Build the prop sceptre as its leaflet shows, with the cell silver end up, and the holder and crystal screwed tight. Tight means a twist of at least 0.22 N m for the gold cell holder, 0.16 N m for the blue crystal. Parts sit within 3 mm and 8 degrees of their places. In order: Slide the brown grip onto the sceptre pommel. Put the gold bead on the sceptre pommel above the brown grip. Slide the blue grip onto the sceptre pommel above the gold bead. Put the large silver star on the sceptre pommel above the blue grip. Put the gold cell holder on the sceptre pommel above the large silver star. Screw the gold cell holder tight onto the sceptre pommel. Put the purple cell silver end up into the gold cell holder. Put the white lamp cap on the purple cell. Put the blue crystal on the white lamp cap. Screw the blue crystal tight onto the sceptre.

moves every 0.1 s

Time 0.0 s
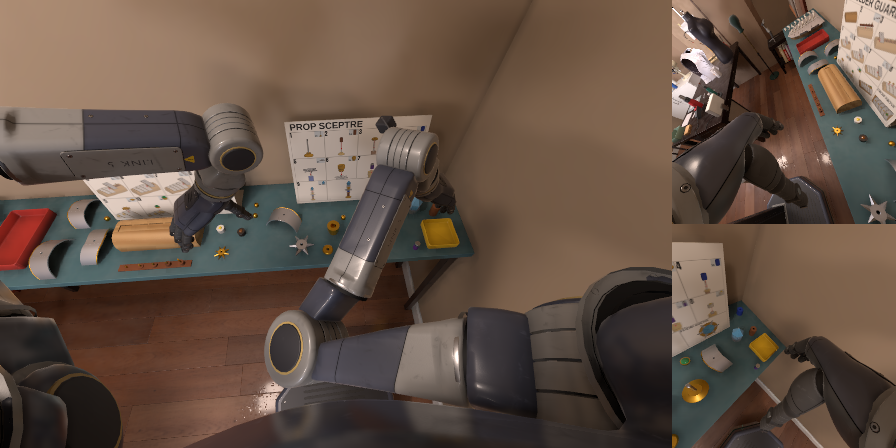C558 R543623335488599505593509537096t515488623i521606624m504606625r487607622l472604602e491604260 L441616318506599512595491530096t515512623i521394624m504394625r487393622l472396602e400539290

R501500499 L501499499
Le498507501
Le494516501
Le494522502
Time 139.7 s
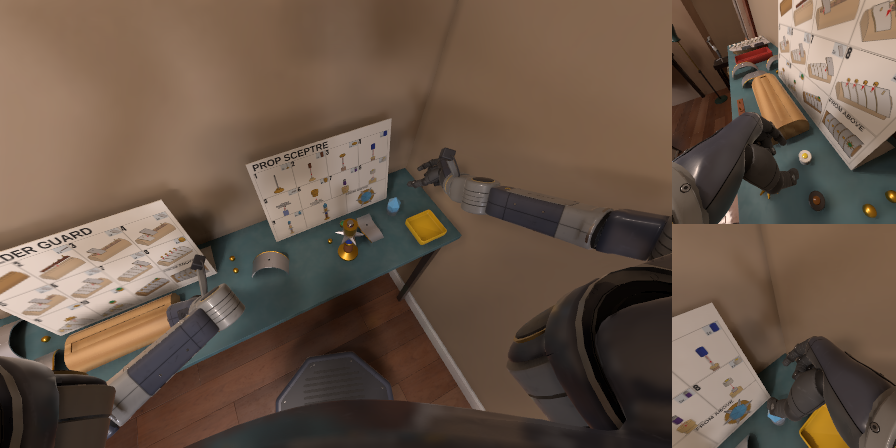C558 R558648381441571538554499584036t515511624i515582625m506543574r490540566l479539560e615578283 L408680295484590540592500539025t515481624i515425625m506456574r490460566l479461560e401619222

L495508493
L498502497499499500500
hold
L500499500
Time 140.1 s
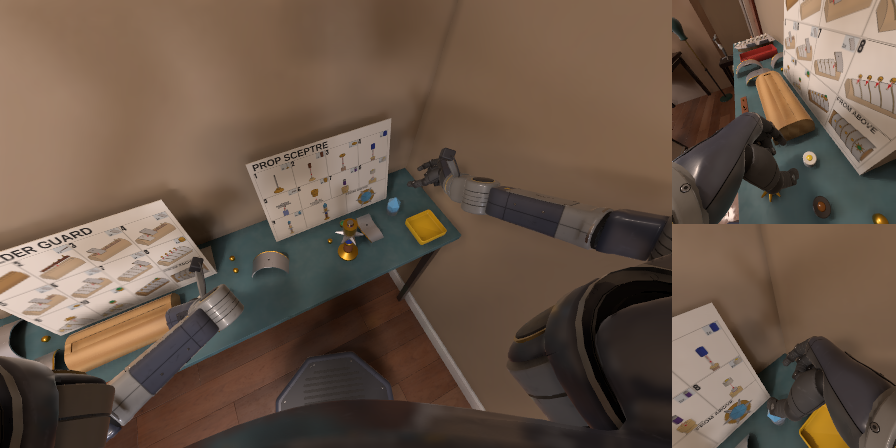C558 R558648381441571538554499584036t515511624i515582625m506543574r490540566l479539560e615578283 L407681294483591538591500541025t515481624i515425625m506456574r490460566l479461560e402620222

L500501501
L497508506
L494516512
L493519514501499500500
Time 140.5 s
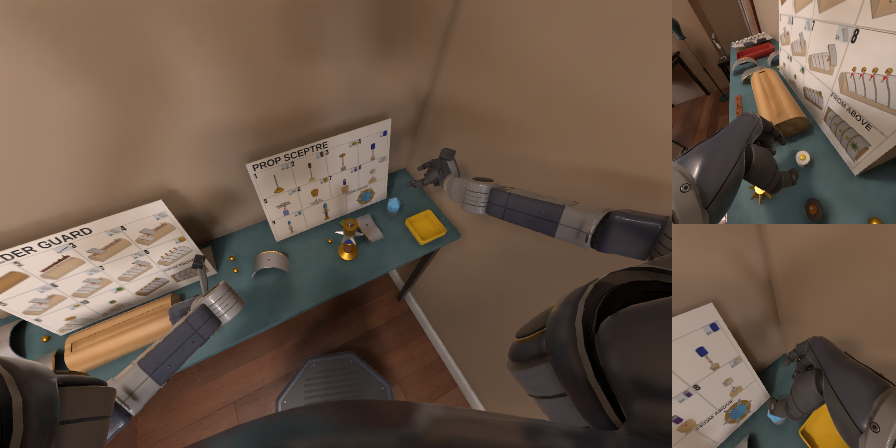C558 R558648381441571538554499584036t515511624i515582625m506543574r490540566l479539560e615578283 L405686298483591538591500541025t515481624i515425625m506456574r490460566l479461560e403621224

L494518513
L495515511
L496511508
L498506504
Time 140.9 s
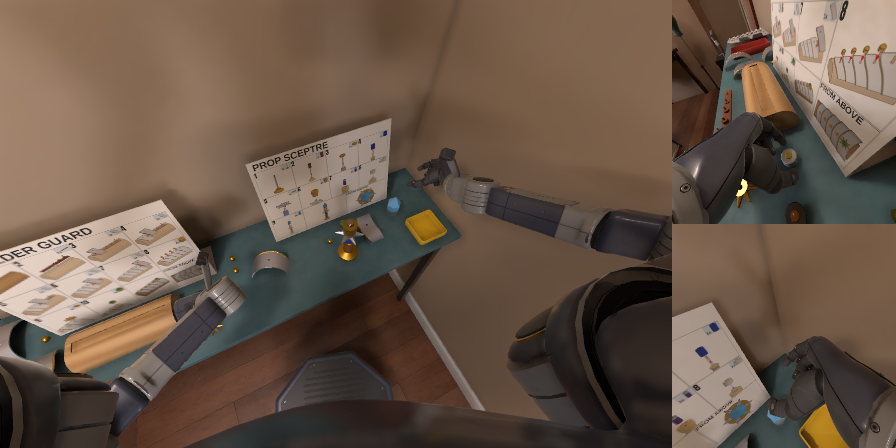C558 R558648381441571538554499584036t515511624i515582625m506543574r490540566l479539560e615578283 L403692303482591538591500542025t515481624i515425625m506456574r490460566l479461560e407624227

hold
hold
hold
Lt500495500i500505500
L499500499
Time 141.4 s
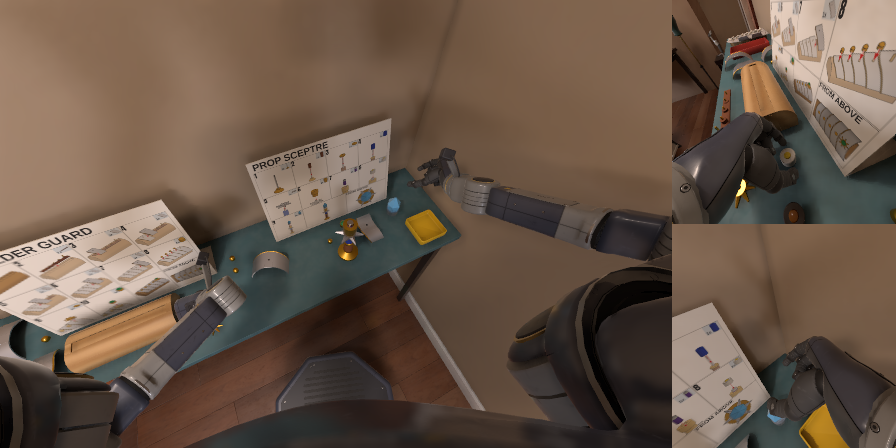C558 R558648381441571538554499584036t515511624i515582625m506543574r490540566l479539560e615578283 L403692303482591539591500542022t515479624i515428626m506456574r490460566l479461560e407624227

Li500506500
Lt500496500i500506500
Li500506500
Lt500497500i500506500
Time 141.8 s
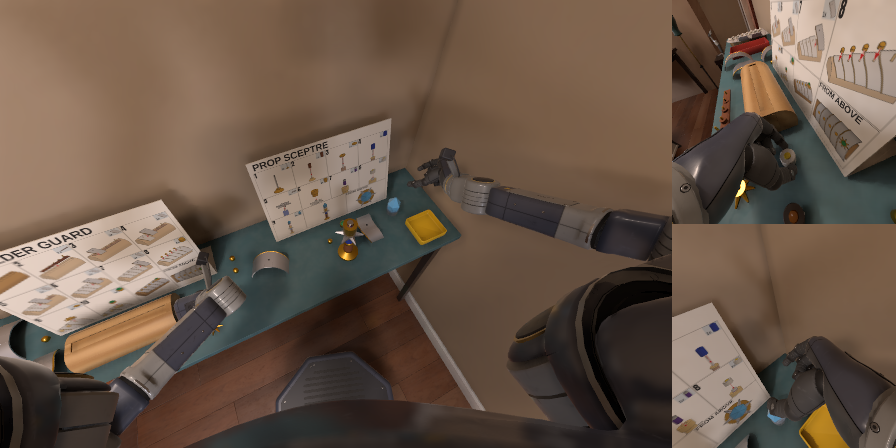C558 R558648381441571538554499584036t515511624i515582625m506543574r490540566l479539560e615578283 L403692303482591539591500542014t515474624i515434626m506456574r490460566l479461560e407624227

Lt500496500i500506500
Lt499500500i500502499
Lt500496499i501506498m500500499r500500499l500500499
Lt501491498i502509497m500500497r500500497l501500497
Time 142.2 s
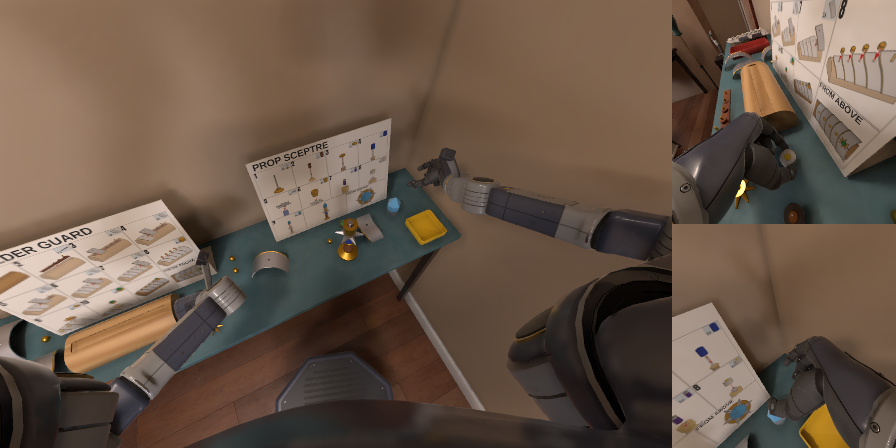C558 R558648381441571538554499584036t515511624i515582625m506543574r490540566l479539560e615578283 L403692303482591539591500542013t515474624i515437625m506456574r490460565l478461559e407624227

Lt501488497i501511497
Li501510497m500500497r500500497l501499497
Lt501488497i501510497m500500497r500500497l501500497
Lm500500497l500500498
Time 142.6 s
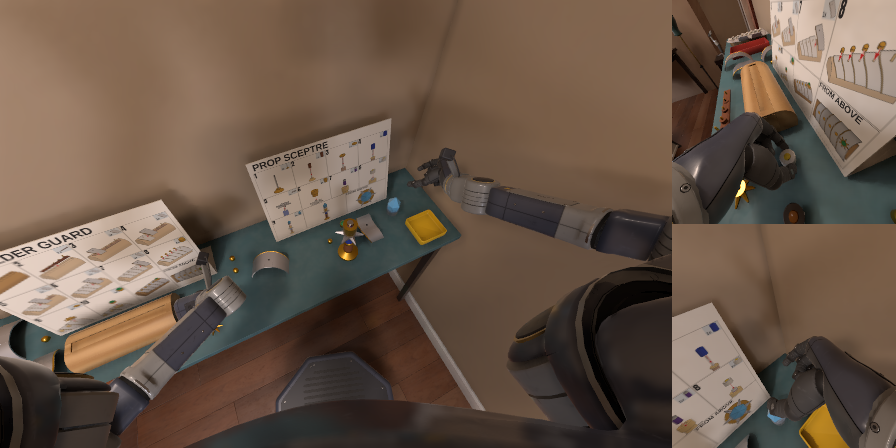C558 R558648381441571538554499584036t515511624i515582625m506543574r490540566l479539560e615578283 L403692303482591539591500542012t515473624i515437625m506456571r490460562l479460556e407624227

Lm500500497r500500497l500500498
hold
Lm500500497r500499497l500499498
L501493499500501500500
L503480500500502500500m500500497r500499498l500499498
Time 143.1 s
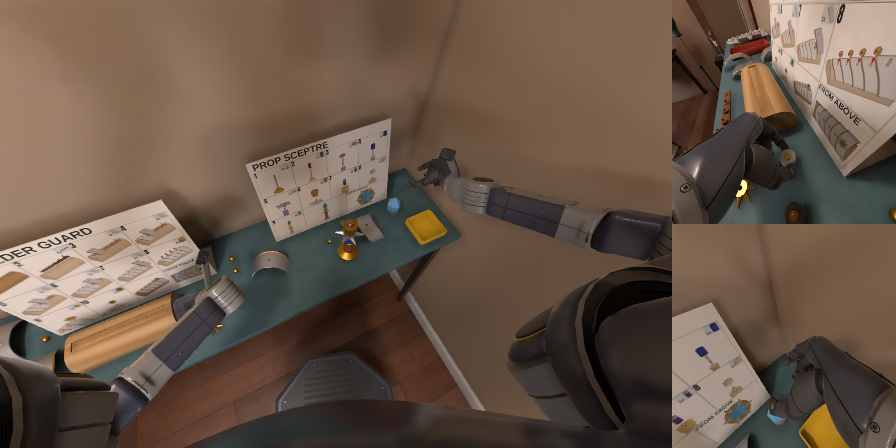C558 R558648381441571538554499584036t515511624i515582625m506543574r490540566l479539560e615578283 L403691303483591539591500541012t515473624i515437625m507456566r490459558l478460553e407624227

L512474504500505500500
L527475510500511500500m500499497r500499499l500499499
L537478514500516500500
L541480515500518500500
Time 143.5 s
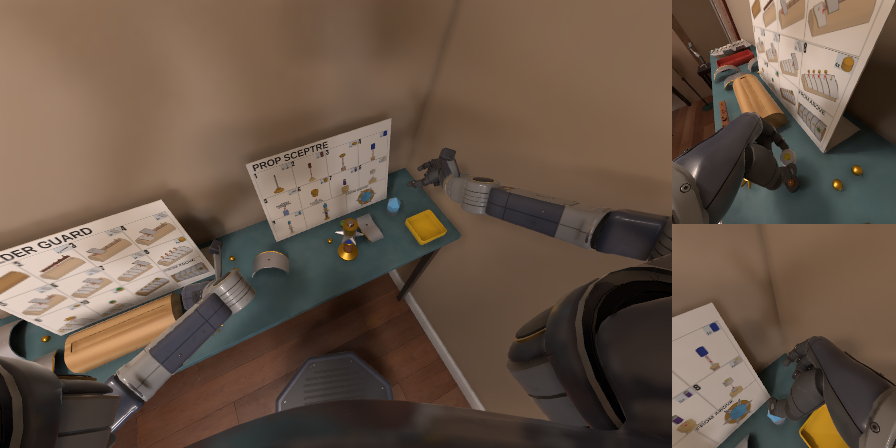C558 R558648381441571538554499584036t515511624i515582625m506543574r490540566l479539560e615578283 L414681307489591541596500527012t515473624i515437625m507455563r490458557l478459551e405623229

L542481515500518500500r499499499
L541481516501518500500
L541481516501518500500
L541480516500518500500
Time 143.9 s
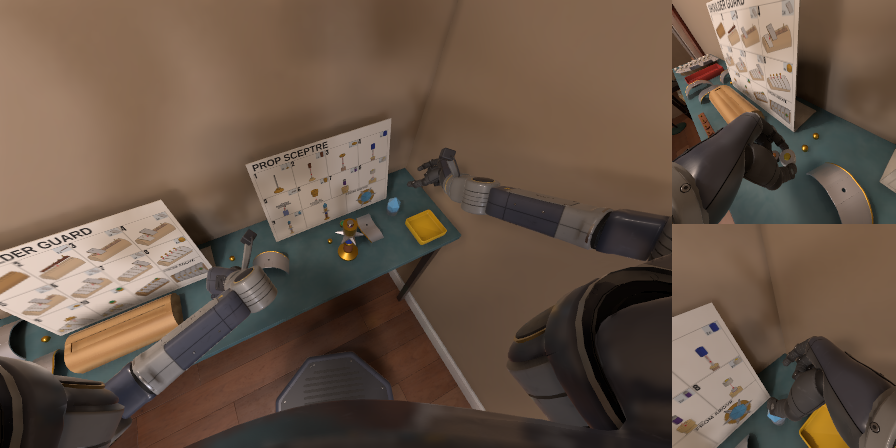C558 R558648381441571538554499584036t515511624i515582625m506543574r490540566l479539560e615578283 L435671315501591542600500496012t515473624i515437625m507455563r489458556l478458551e408625236

L541481515500517500500
L541481515501517500500e512506518
L541481516501518500500
L541481516500518499500
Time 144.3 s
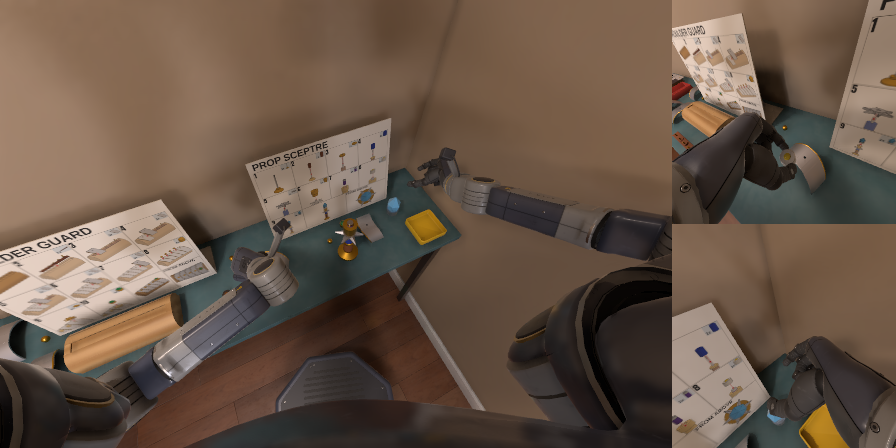C558 R558648381441571538554499584036t515511624i515582625m506543574r490540566l479539560e615578283 L453663323512591540595500470012t515473624i515437625m507455563r489458556l478458551e413628243

L541481516500518499500
L540481516501518500500e517504518
L540481516501518500500e512500525
L541481516501518499500e509496531
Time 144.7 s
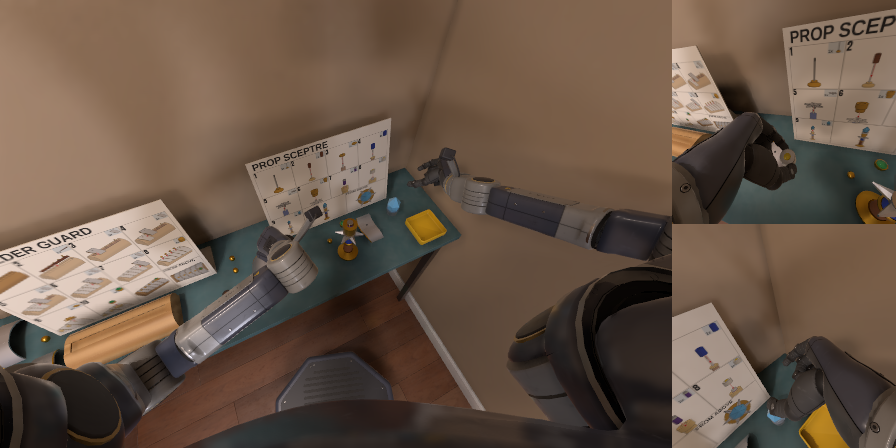C558 R558648381441571538554499584036t515511624i515582625m506543574r490540566l479539560e615577283 L472655330522591535584500446012t515473624i515437625m507455563r489458556l478458551e421630252

L541481517501518499500e507492536
L541480517501518499500e507488539
L541480516501518499500e507485538
L540481515500518500500e509484536
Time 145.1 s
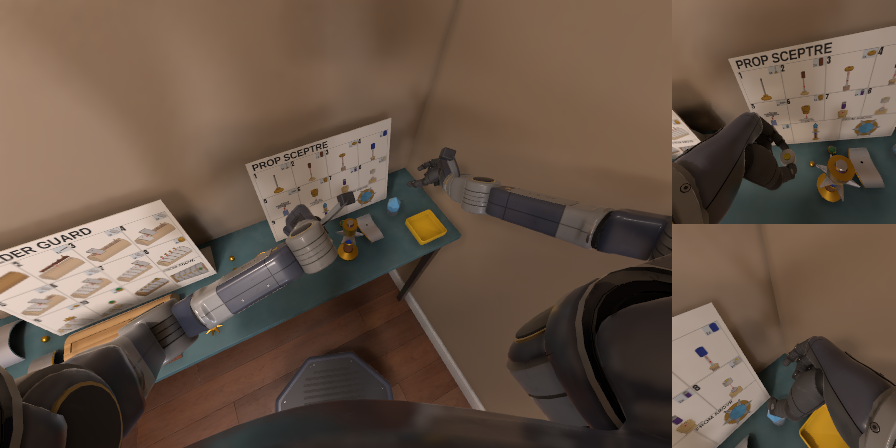C558 R558648381441571538554500584036t515511624i515582625m506543574r490540566l479539560e615578283 L490646337531591528567500425012t515473624i515437625m507455563r489458556l478458551e425625268

L534484513500515500500e509485530
L525487510501511499500e507488522
L515491505501507499500
L505496501
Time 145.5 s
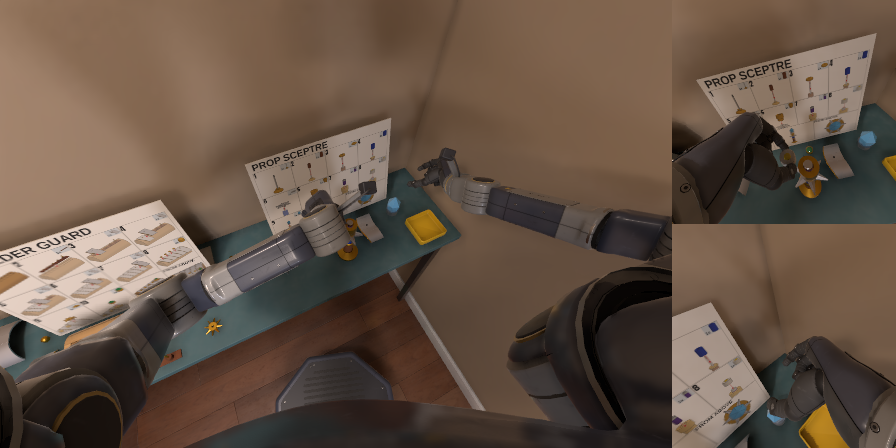C558 R558648381441571538554500584036t515511624i515582625m506543574r490540566l479539560e615578283 L500642341535591523555500417012t515473624i515437625m507455563r489458556l478458551e428620278

hold
hold
hold
hold
L509503501
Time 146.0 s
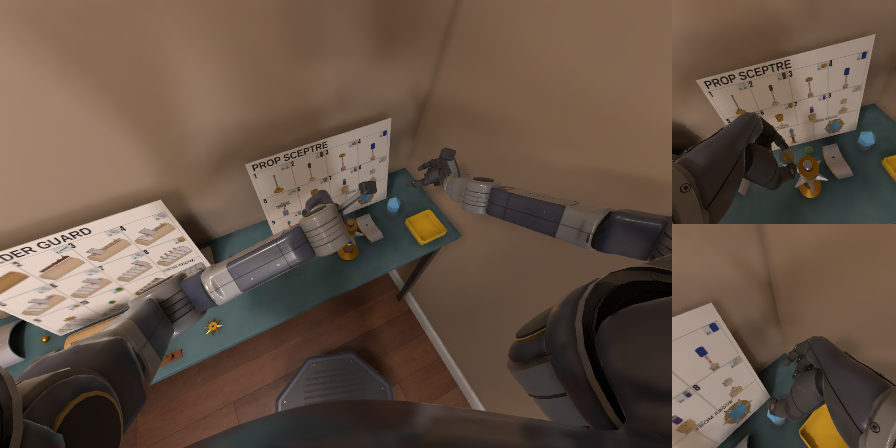C558 R558648381441571538554499584036t515511624i515582625m506543574r490540566l479539560e615578283 L500642341535591523555500416012t515473624i515437625m507455563r489458556l478458551e428620278

L519506504
L519508504
L512509502
L505508500
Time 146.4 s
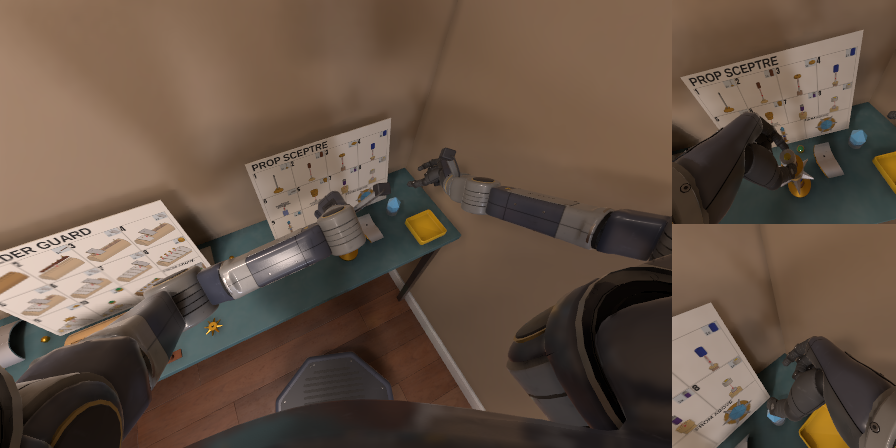C558 R558648381441571538554500584036t515511624i515582625m506543574r490540566l479539560e615578283 L508645343535591523555500416012t515473624i515437625m507455563r489458556l478458551e433619281

L501507499
L499507498
L499507498
L499507499
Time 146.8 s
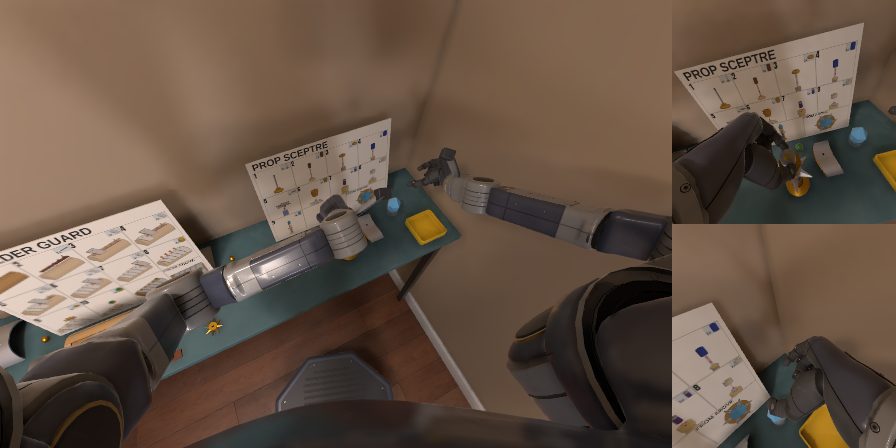C558 R558648381441571538554499584036t515511624i515582625m506543574r490540566l479539560e615578283 L508649343535591523555500416012t515473624i515437625m507455563r489458556l478458551e434620280

L499507499e498499500
L499504499
hold
hold
